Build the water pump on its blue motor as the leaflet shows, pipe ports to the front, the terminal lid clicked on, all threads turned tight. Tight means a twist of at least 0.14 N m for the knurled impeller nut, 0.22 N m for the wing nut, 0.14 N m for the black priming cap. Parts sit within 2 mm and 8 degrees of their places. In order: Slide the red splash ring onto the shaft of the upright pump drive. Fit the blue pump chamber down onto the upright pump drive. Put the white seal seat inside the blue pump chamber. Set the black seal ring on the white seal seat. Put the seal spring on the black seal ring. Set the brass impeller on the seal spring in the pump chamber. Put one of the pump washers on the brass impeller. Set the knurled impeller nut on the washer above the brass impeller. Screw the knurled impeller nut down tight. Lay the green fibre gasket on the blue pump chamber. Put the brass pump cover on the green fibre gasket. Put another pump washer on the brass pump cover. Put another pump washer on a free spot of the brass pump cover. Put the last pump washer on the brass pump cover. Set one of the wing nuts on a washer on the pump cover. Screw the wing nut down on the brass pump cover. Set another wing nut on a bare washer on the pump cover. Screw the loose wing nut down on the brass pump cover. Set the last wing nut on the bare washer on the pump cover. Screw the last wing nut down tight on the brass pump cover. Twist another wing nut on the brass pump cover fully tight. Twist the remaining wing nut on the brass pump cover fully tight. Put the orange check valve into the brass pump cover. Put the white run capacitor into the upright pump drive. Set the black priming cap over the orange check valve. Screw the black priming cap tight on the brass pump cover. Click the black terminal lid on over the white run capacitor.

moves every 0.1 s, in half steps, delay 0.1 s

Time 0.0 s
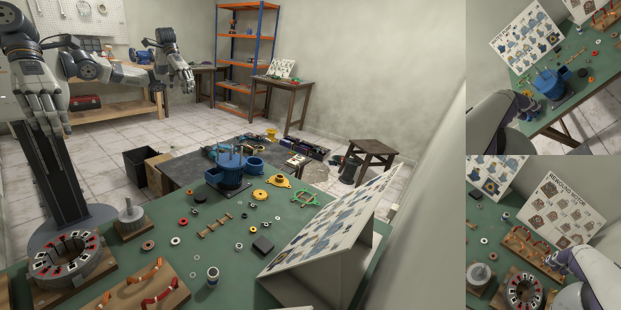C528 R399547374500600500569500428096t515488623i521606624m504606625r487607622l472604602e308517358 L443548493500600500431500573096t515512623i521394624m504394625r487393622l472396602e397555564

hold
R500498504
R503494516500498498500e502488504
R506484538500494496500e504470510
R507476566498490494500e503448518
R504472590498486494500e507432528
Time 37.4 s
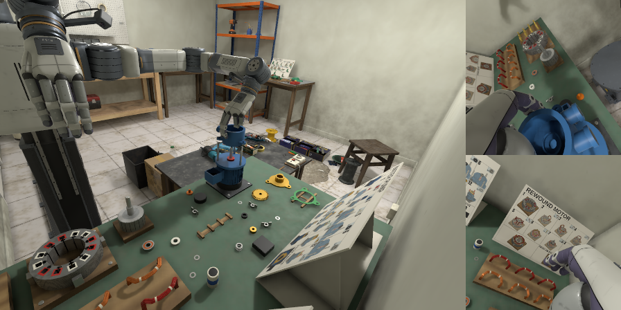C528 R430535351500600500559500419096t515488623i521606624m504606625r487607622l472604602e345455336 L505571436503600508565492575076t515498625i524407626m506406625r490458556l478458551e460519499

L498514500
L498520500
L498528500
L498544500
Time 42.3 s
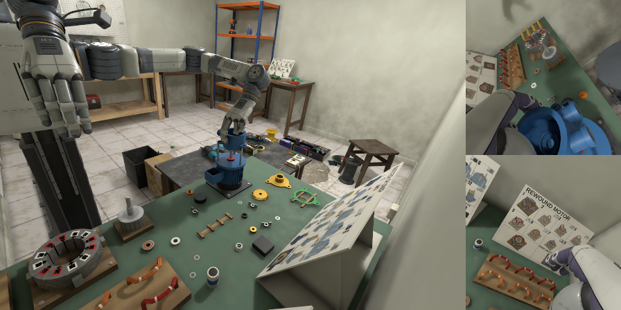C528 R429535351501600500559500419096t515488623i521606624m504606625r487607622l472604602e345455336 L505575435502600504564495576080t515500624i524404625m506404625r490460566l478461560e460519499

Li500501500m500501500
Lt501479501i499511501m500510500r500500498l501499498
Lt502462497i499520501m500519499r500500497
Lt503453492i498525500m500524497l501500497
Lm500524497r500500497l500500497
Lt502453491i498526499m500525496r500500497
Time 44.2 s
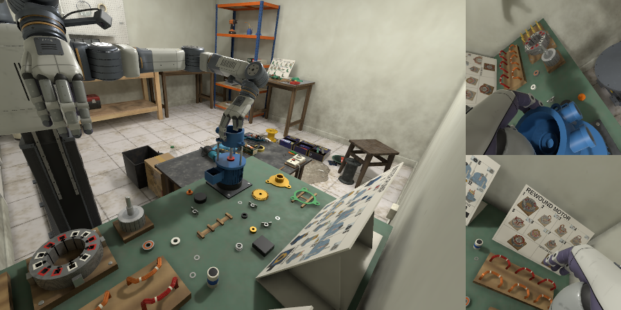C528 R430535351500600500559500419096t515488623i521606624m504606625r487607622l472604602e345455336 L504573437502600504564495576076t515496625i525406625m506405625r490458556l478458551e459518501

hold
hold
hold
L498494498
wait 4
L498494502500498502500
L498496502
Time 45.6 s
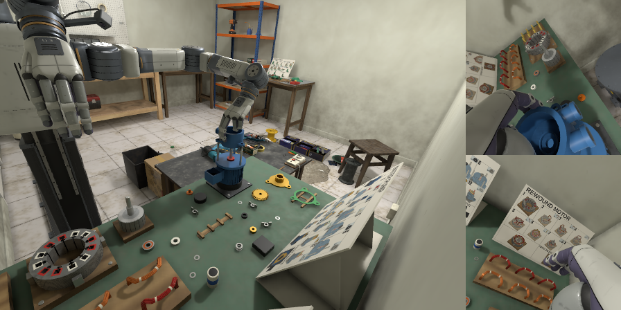C528 R430535351500600500559500419096t515488623i521606624m504606625r487607622l472604602e345455336 L504575437501600504564496577076t515496625i525406625m506405625r490458556l478458551e459518501

L498504500
L498504500
L498504500
L498504500
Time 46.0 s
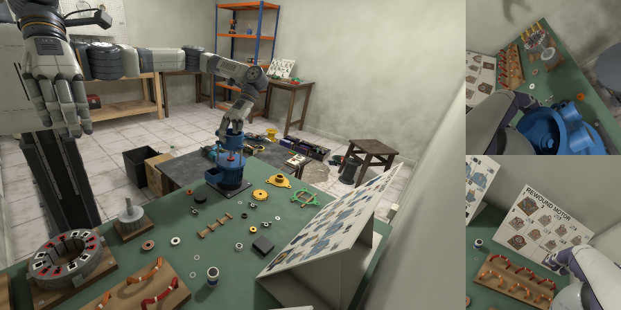C528 R430535351500600500559500419096t515488623i521606624m504606625r487607622l472604602e345455336 L504577437501600504564496577076t515496625i524406625m506405625r490457556l478458551e459518500

hold
L498498500
hold
hold
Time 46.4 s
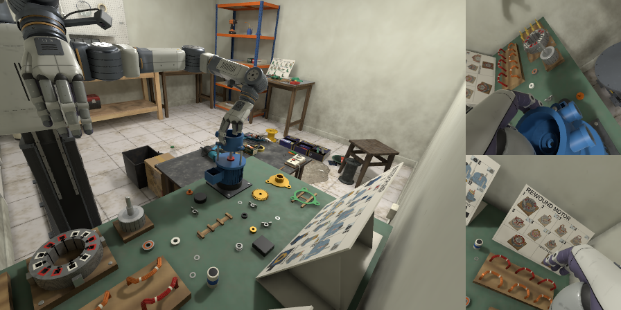C528 R430535351500600500559500419096t515488623i521606624m504606625r487607622l472604602e345455336 L504578437501600504564496577076t515496625i524406625m506405625r490457556l478458551e459518500

L498502500
L498510500
L498522500
L498530500
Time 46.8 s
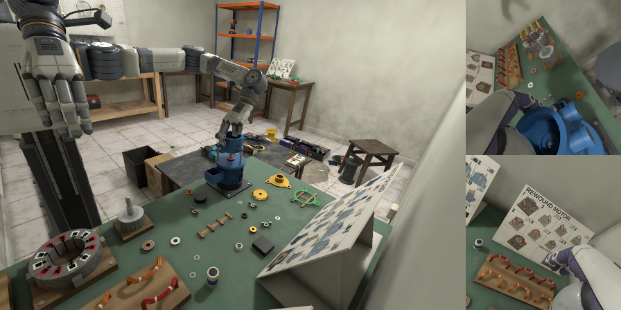C528 R430535351500600500559500419096t515488623i521606624m504606625r487607622l472604602e345455336 L504581437501600504564496577076t515496625i524406625m506405625r490457556l478458551e459518500

L498536500
L498534500
L498528500
L498520500
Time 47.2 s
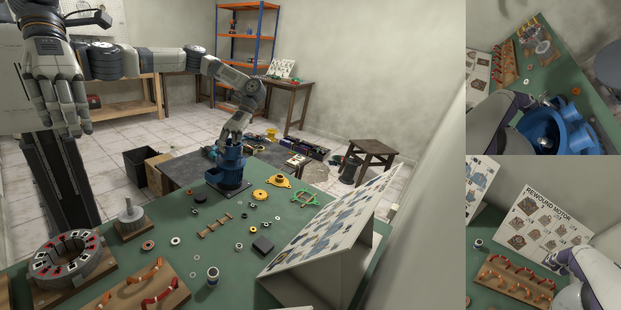C528 R430535351500600500559500419096t515488623i521606624m504606625r487607622l472604602e345455336 L504588437501600504564496577076t515496625i524406625m506405625r490457556l478458551e460518499

L498512500
L498508500
hold
L498498500
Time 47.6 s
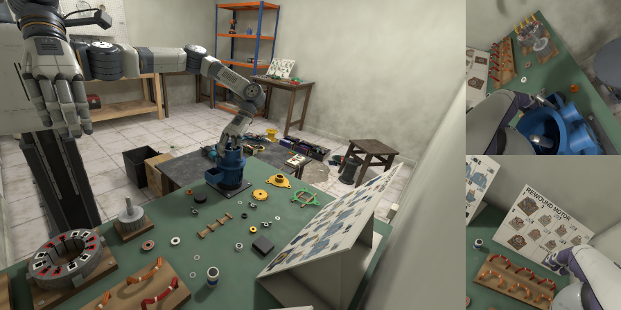C528 R430535351500600500559500419096t515488623i521606624m504606625r487607622l472604602e345455336 L504591437501600504564496577076t515496625i524406625m506405625r490457556l478458551e461518498

hold
hold
L498496500
L498498500
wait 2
L498502500t502476499i498513501m500513500
Lt501500500i500500501m500501500
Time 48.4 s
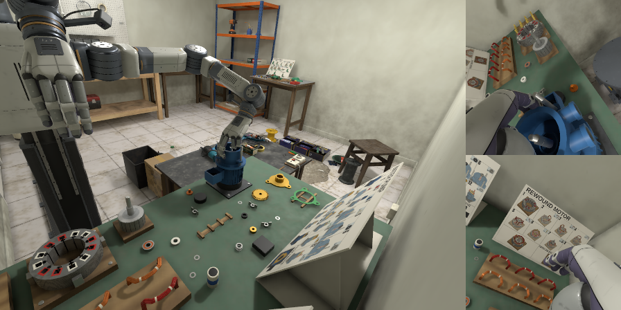C528 R429535351500600500559500419096t515488623i521606624m504606625r487607622l472604602e345455336 L504592437501600504564496577076t515497624i524406625m506405625r490457556l478458551e461518498

Lt500502500i500498500m500498500
Lt500503500i500496500m500496500
Lt500511500i500490499m500490500r500501502l500501501
Lt501513499i500490499m500490500r500503503l501503503
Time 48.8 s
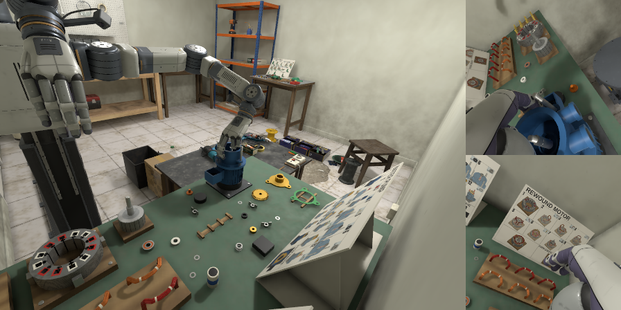C528 R429535351501600500559500419096t515488623i521606624m504606625r487607622l472604602e345455336 L503592437501600504564496577088t515503625i524400626m506400626r490457556l478458551e461518498

Lt500509499i500496500m500495500r500502506l500501504
Lt500502500m500501500r500501504l500501503
L500494500l501501506
L502484500r500500502
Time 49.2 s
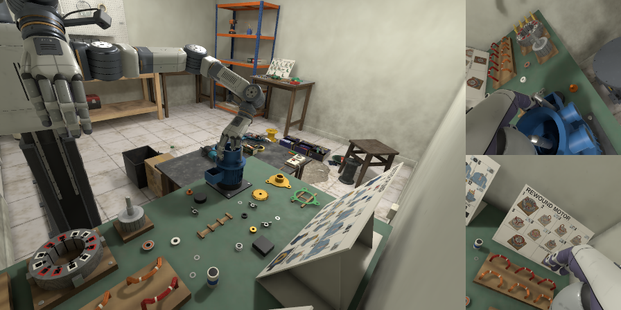C528 R429535351501600500559500419096t515488623i521606624m504606625r487607622l472604602e345455336 L503592437501600504564496577096t515511623i524397625m506395626r490460561l478461556e461518498

L502470500r500500502
L500458500r500500502
L500454500r500500502
L498458500r500500502
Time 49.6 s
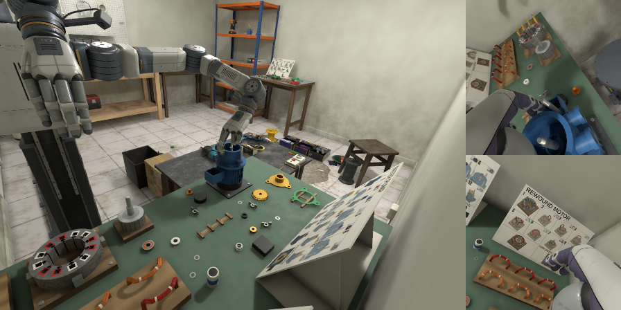C528 R429535351501600500559500419096t515488623i521606624m504606625r487607622l472604602e345455336 L504585437501600504564496577096t515511623i524397625m506396626r490460564l479461559e460518499

L500472500r500500502
L500486500
hold
hold
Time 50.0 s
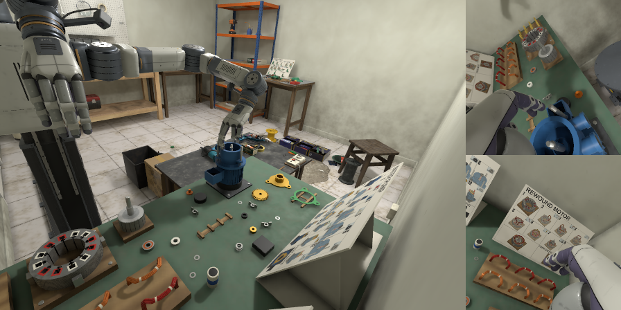C528 R429535351501600500559500419096t515488623i521606624m504606625r487607622l472604602e345455336 L503581437501600504564496577096t515511623i524397625m506396626r490460566l479461559e459518500

hold
hold
hold
L502502498
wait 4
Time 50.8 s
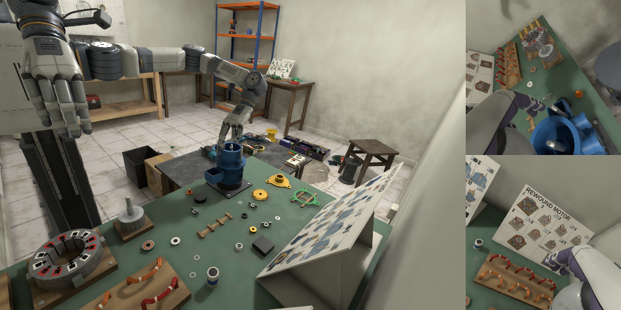C528 R429535351501600500559500419096t515488623i521606624m504606625r487607622l472604602e345455336 L504581437501600504564496577096t515511623i524397625m506396626r490460566l479461559e460518500

Li498499500m500507500
Li496499499m499530494
Lt500501500i493499499m499553473
Lt500502500i493498499m500549456
Lm502528461
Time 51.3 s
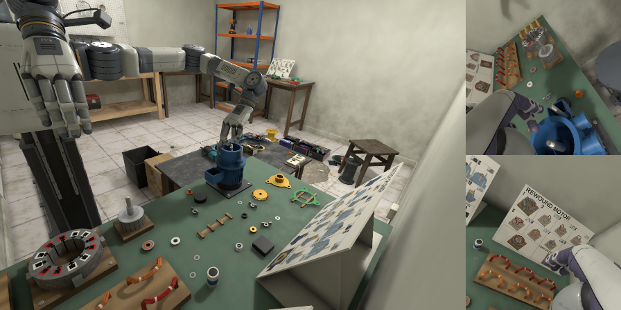C528 R429535351501600500559500419096t515488623i521606624m504606625r487607622l472604602e345455336 L504581437501600504564496577074t515512623i517398625m505448600r490460566l479461559e460518500

Lm501509478
hold
Lm500501494
hold
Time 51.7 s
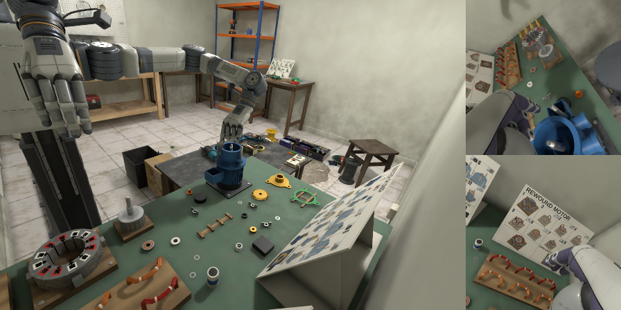C528 R429535351501600500559500419096t515488623i521606624m504606625r487607622l472604602e345455336 L504581437501600504564496577071t515512623i515395624m506457577r490460566l479461559e460518500

hold
Lt500492501i500505501
Lt500484501i500512502
Lt500484499i500512501
